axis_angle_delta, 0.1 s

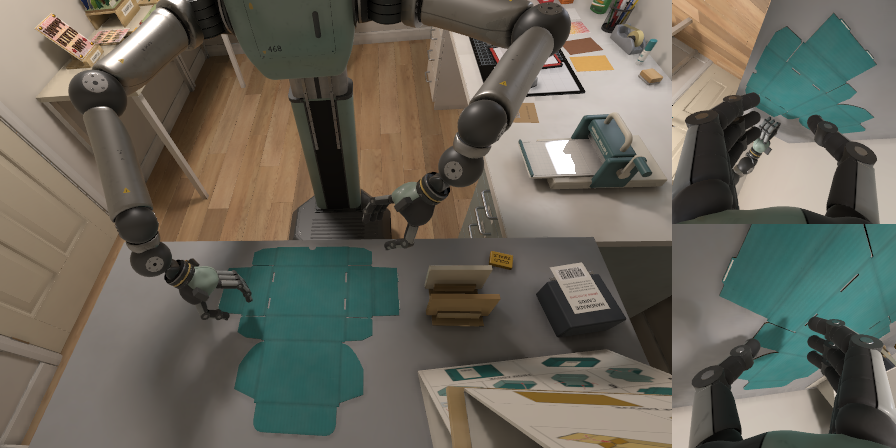R 683 -165 881, 8 46 -88, -68 67 29, 55, tips 0 -38 145, 23 36 146, 0 36 146, -23 36 146. L 558 207 1015, 5 -59 -80, 85 45 -28, 55, tips 0 37 145, 23 -35 147, 0 -35 147, -23 -35 147. Base. Camera 981 195 1666, -56 -12 -82, -5 99 -11

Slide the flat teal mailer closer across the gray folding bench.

right position: 0.0 0.0 0.0; gripper: 5.6; thumb: 0.0 0.1 0.0; index: 0.0 0.0 0.0; middle: 0.0 0.0 0.0; ring: 0.0 0.0 0.0
left position: 1.6 -1.6 0.2; rotation: 0.38 0.54 0.75 7.6; gripper: 5.5; thumb: 0.0 0.0 0.0; index: 0.0 -0.1 0.0; middle: 0.0 -0.1 0.0; ring: 0.0 -0.1 0.0
base: 0.0 0.0 0.0
